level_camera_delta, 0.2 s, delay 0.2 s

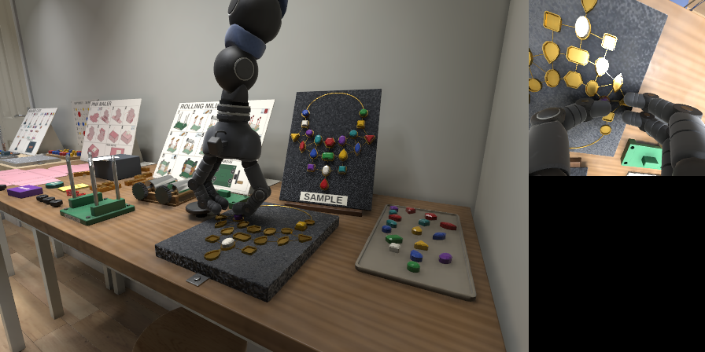R -73 191 515, -9 100 3, -94 -10 32, 17, tips 0 -20 157, 15 19 160, -15 19 160. Base. Camera 228, 0 23 97, 100 1 0

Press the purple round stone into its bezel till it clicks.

R499511501500500500502t500498504i500500500m500500500 B500500500
